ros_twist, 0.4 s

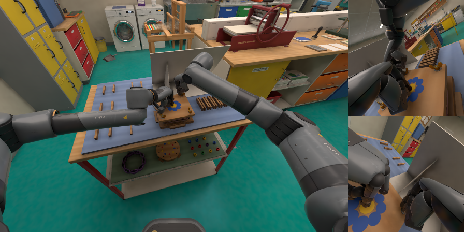R 697 -39 95, 1 1 -100, 83 56 1, 0, tips 23 43 81, 23 45 123, 6 44 75, -13 40 67. L 619 10 86, 27 -26 -93, -78 50 -37, 0, tips 23 -43 81, 23 -46 123, 6 -44 75, -13 -40 67. Base. Head 0 47. Camera 126 -1 522, 69 -1 -73, -1 -100 0

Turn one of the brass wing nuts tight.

right_twist: {linear: {x: 0.029, y: -0.024, z: 0.002}, angular: {x: 0.00, y: 0.00, z: 0.00}}
right_gripper: {position: 0.000}
right_thumb: {thumb_x: 0.000, thumb_y: 0.000, thumb_z: 0.000}
right_index: {index_x: 0.001, index_y: 0.003, index_z: 0.001}
right_middle: {middle_x: 0.000, middle_y: 0.000, middle_z: 0.000}
right_ring: {ring_x: 0.000, ring_y: 0.000, ring_z: 0.000}
left_twist: {linear: {x: 0.000, y: 0.000, z: 0.000}, angular: {x: 0.00, y: 0.00, z: 0.00}}
left_gripper: {position: 0.000}
left_thumb: {thumb_x: 0.000, thumb_y: 0.000, thumb_z: 0.000}
left_index: {index_x: 0.000, index_y: 0.000, index_z: 0.000}
left_middle: {middle_x: 0.000, middle_y: 0.000, middle_z: 0.000}
left_ring: {ring_x: 0.000, ring_y: 0.000, ring_z: 0.000}
cmd_vel: {linear: {x: 0.000, y: 0.000}, angular: {z: 0.002}}
head: {pan: 0.00, tilt: 0.00}
